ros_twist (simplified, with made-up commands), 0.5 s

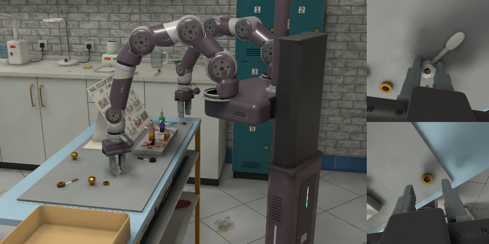R 539 -165 63, 1 0 -100, 7 -100 0, 44. L 338 438 23, 0 1 -100, -33 -94 -1, 23. Base. Camera -841 1406 698, 63 -71 -31, -75 -66 -1

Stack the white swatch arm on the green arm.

right_twist: {linear: {x: 0.000, y: 0.000, z: 0.000}, angular: {x: 0.00, y: 0.00, z: 0.00}}
right_gripper: {position: 0.044}
left_twist: {linear: {x: 0.040, y: -0.102, z: 0.115}, angular: {x: 0.00, y: -0.02, z: 0.47}}
left_gripper: {position: 0.017}
cmd_vel: {linear: {x: 0.000, y: 0.000}, angular: {z: 0.000}}
